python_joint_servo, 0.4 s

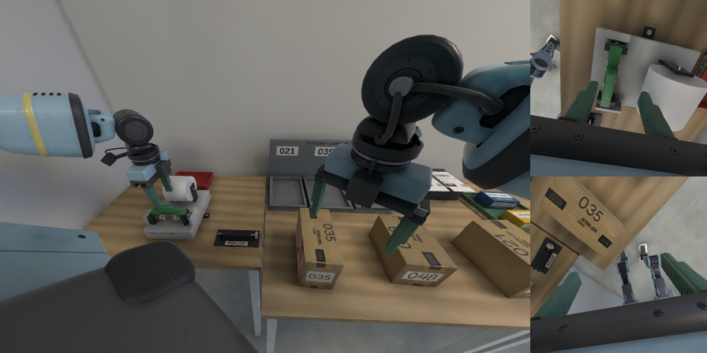R joints 137 2 -83 86 -71 98 -93, 427 68 1080, 0 0 -100, 0 -100 0, 110. L joints 65 117 -46 118 106 -75 -46, 305 545 960, 0 0 -100, 81 59 0, 56. Torso joints 391. Base. Camera 188 56 1311, 63 51 -58, 63 -78 0
right.servo_j([2.392, 0.031, -1.453, 1.502, -1.247, 1.714, -1.626])
right.gripper.move(0.110)
left.servo_j([1.129, 2.042, -0.804, 2.065, 1.856, -1.304, -0.796])
left.gripper.move(0.056)
torso.move(0.391)
base.move(0.000, 0.000, 0.000)

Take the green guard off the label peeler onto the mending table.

left.servo_j([1.117, 2.042, -0.875, 2.125, 1.805, -1.217, -0.743])
left.gripper.move(0.040)
